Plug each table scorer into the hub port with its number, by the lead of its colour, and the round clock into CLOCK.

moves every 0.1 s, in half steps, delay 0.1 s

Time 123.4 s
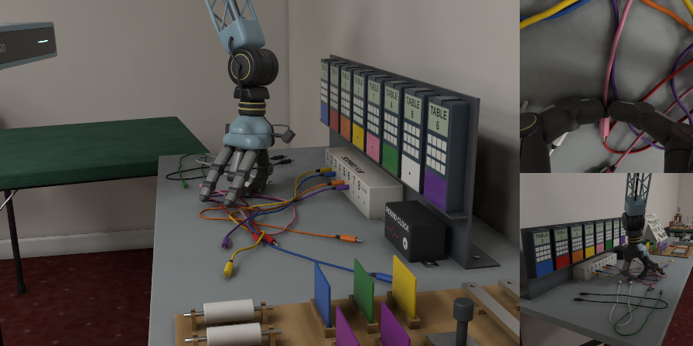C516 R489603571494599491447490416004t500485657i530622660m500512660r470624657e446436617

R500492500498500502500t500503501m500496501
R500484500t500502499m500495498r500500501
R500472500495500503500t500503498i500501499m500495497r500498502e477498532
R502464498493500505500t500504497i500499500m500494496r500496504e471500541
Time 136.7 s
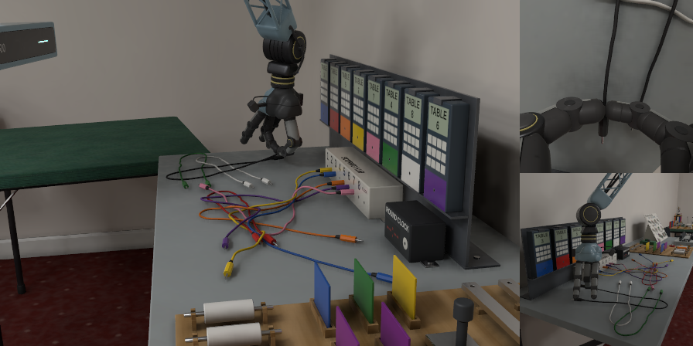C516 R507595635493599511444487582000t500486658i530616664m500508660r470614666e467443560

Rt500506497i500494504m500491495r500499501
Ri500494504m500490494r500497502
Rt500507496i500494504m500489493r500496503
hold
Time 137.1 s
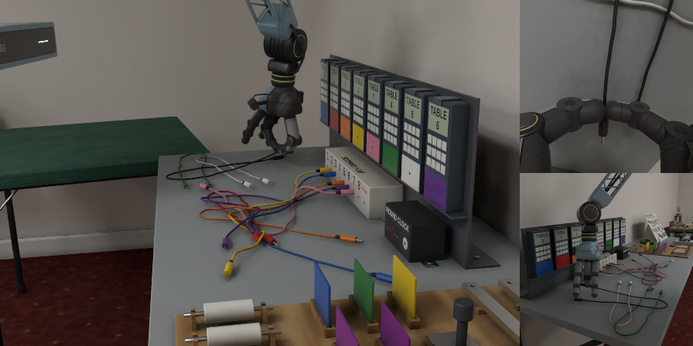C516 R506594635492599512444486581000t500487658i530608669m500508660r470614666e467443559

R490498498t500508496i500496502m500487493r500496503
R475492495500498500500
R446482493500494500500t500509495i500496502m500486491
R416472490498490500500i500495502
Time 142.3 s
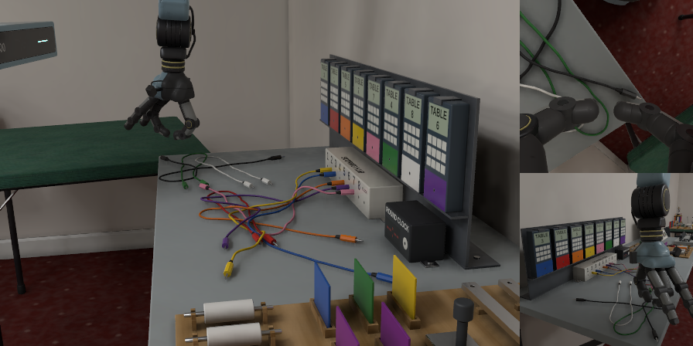C516 R438586645491599507419489558015t500479658i530625657m500518660r470624657e447413588

R556502447498582498500
R554502446497582497500
R554500448496582499500
R554502448498582500500
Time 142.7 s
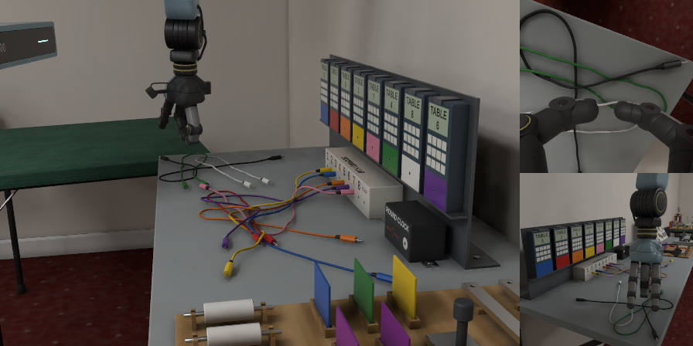C516 R449586634496600509466490594016t500479658i530625657m500519660r470624657e443408590

R556502447498582500500
R556502447496582499500
R556502447496582499500
R558504449498582500500
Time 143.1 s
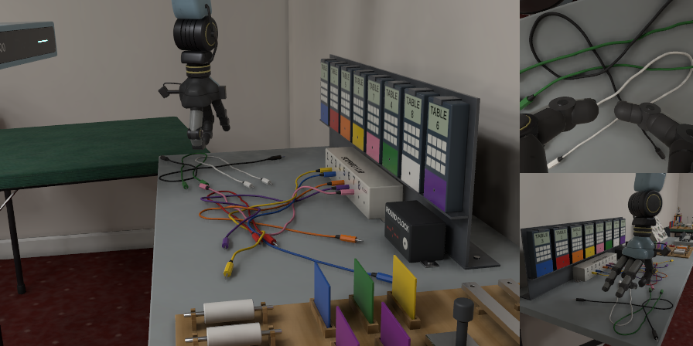C516 R461587623501600508526492596016t500479658i530625657m500519660r470624657e442407589

R563508454498580500500
R572516460498574502500
R577524475498560502500
R578530488498546500500
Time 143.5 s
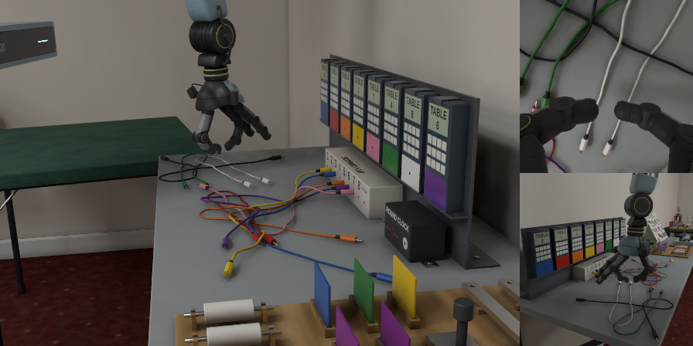C516 R474589613504600505575494566016t500479658i530625657m500519660r470624657e444409588

R566528500498528500500
R548524506500516500500
R528514504
R510504500500502498500
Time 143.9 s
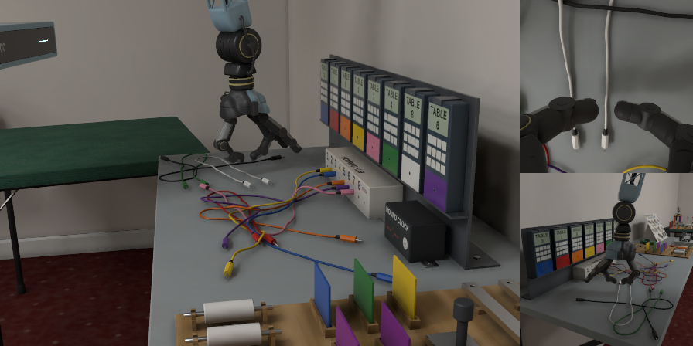C516 R488595612504600503589495546016t500479658i530625657m500519660r470624657e450417588

hold
hold
R508504483500504498500
R516508465500508500500
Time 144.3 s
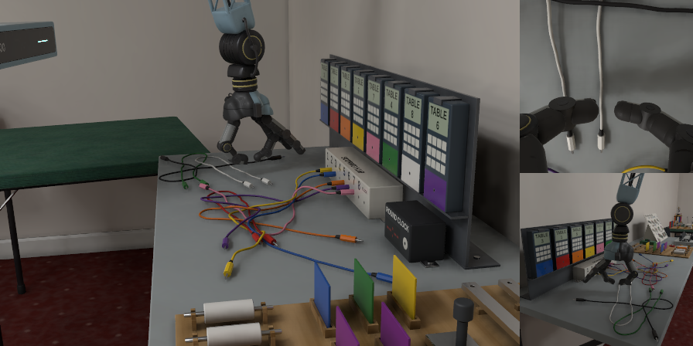C516 R489595612505600503589495545016t500479658i530625657m500519660r470624657e450418588

R525512442500512500500
R529516432500514500500
R524522446500512500500
R513526470t500502500m500498500
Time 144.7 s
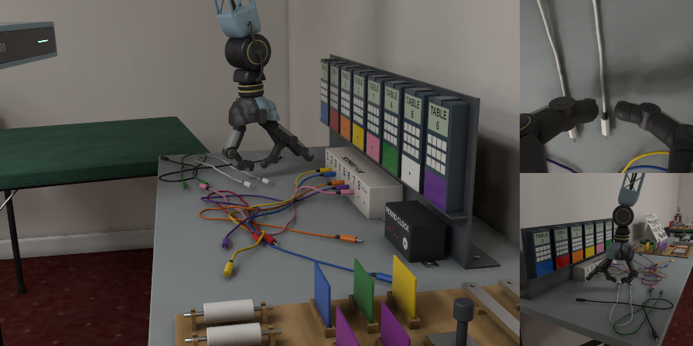C516 R494598602505600502592494538016t500479658i530625657m500519660r470624657e453420582

R504528491t500505500m500495500
R500526498m500495500
R500516500t500504500m500495500
R500506500t500504500m500495500
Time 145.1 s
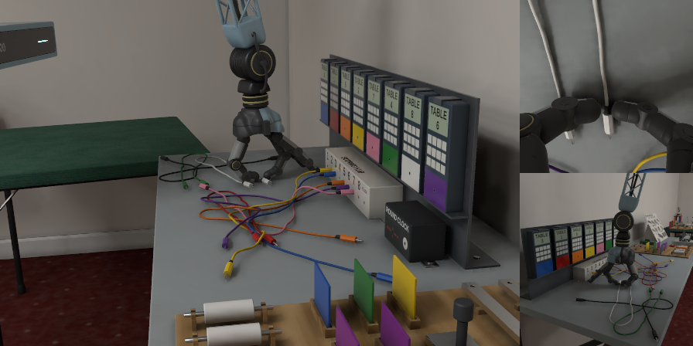C516 R495603598505600502593495536009t500483658i530625657m500515660r470624657e456425580

Rm500495500
Rt500503501m500495500
R502502500t500498501m500499500
R500498500t500503499i500497503m500493496r500497503
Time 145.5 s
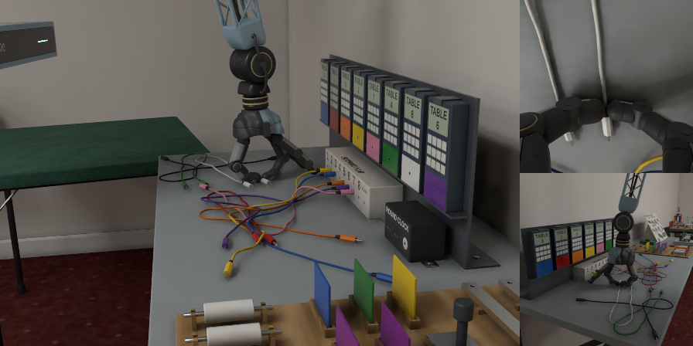C516 R495603598505600502593495536001t500486657i530625657m500511661r470624657e456425580

R500492500500500498500t500502499i500495505m500494497r500496504
R500484502501500494500i500494505r500495505
R498472502502500492500i500498502
R496464501502500492500t500503498i500499500m500495497r500499501
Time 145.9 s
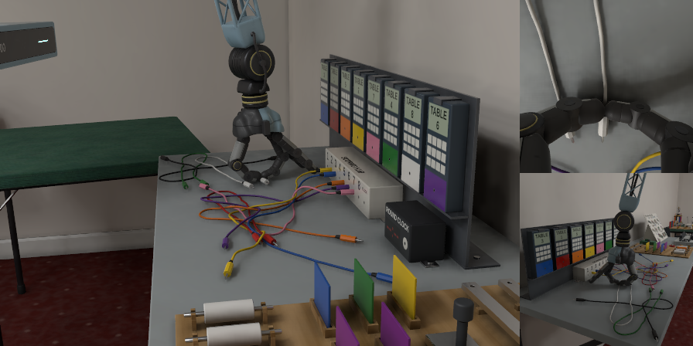C516 R496602598507600502593493535000t500486657i530620661m500508659r470621660e455423581

R498464502504500491500t500504498i500501499m500494497r500498501
R498472502504500493500i500499501r500498502
R498484502t500505498i500499500m500493496r500497502
R500494502500500498500m500492495r500494504
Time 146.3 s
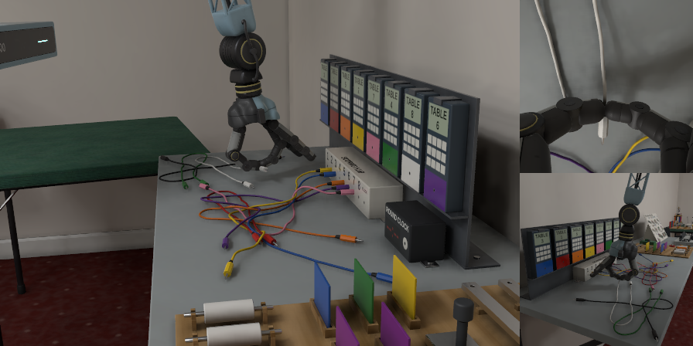C516 R495595598513599505593487535000t500486657i530615665m500508660r470618663e451417581

Rt500506497i500499501m500491495r500494504
R500500500i500493505m500490495r500493505
R500496498t500507496m500489494r500492505
R503482495502488498500i500497502m500488493r500492505
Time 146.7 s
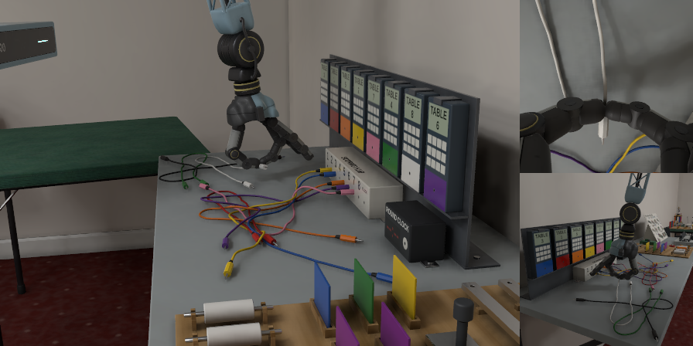C516 R495594599514599505592486535000t500487658i530615665m500508660r470612667e451416582

R505468487502476498500
R511468466502466498500t500508495i500506496m500487492r500495503
R517478448504462499500t500509495m500486492r500496502
R521486439506460499500i500504497m500485491e512500376
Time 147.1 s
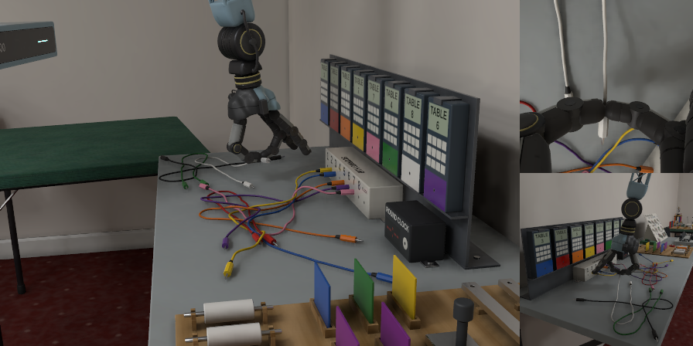C516 R496589596514599508586484548000t500487658i530607671m500508660r470604672e450412573

R522488433506460499500t500510494i500505497r500500499e508506375
R523492431506460499500i500505496m500484490r500503498e507512373
R526496428504460499500t500511494i500505496m500483489r500504498e505520370
R528500426504460499500t500511493r500504498e501526380
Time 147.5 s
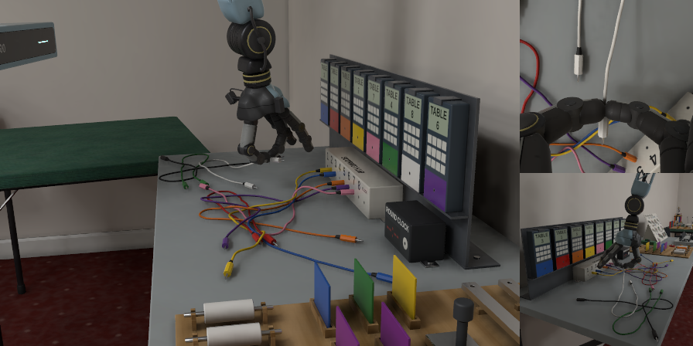C516 R501587583511598515568482571000t500487658i530610669m500508660r470602672e452413548

R529500422506458501500t500512493i500498501m500482488e496530383
R528500416508454502500i500496503m500481487e494534384
R532498409508450502500t500513492i500495503m500480487e489542377
R535500403506446501500i500496502m500479486r500499501e486556372
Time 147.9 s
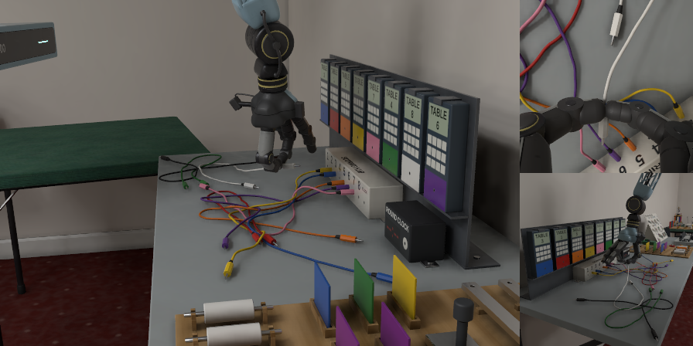C516 R506587567505598521544479588000t500487658i530611668m500508660r470606671e452419524

R542502399506442501500e484570374
R549510402507444504500t500514491i500496502m500478485r500498501e493582396
R561530425505450503500e512596435
R565544455503460503500t500515490i500496502m500477483r500498501
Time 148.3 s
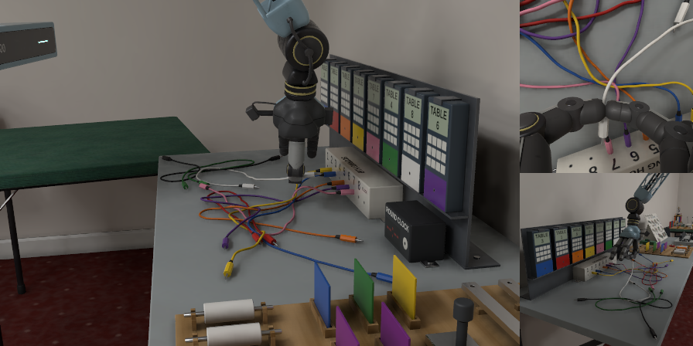C516 R514587547494596526506475597000t500487658i530606670m500508660r470605671e449432499

R556548485502474500500
R539534498500488500500t500516490i500497501m500475482r500498501
R520518504i500498502r500497501
Rt500514491i500495503m500478485r500494503
